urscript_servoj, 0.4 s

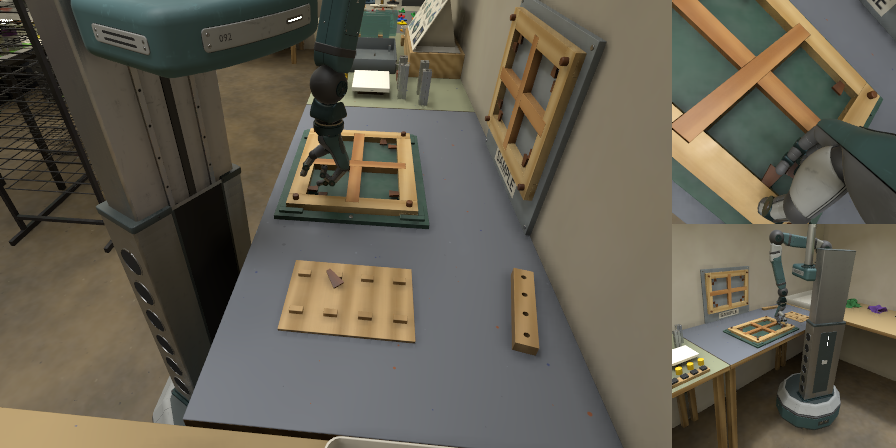R joints -83 75 121 -16 53, 58 269 850, -53 -29 -80, 70 39 -60, 21, tips 15 17 125, 17 61 123, 6 44 74. Torso joints 900. Base. Camera 572 -390 1366, -45 65 -62, 82 57 1
servoj([-1.4426, 1.3071, 2.1164, -0.2814, 0.9327])
rq_move(200)
set_thumb([0.015, 0.017, 0.125])
set_index([0.017, 0.061, 0.123])
set_middle([0.006, 0.044, 0.074])
set_torso([0.900])
set_base([0.000, 0.000, 0.0000])

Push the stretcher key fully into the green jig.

servoj([-1.4420, 1.3269, 2.0982, -0.2823, 0.9322])
rq_move(180)
set_thumb([0.015, 0.016, 0.124])
set_index([0.015, 0.076, 0.126])
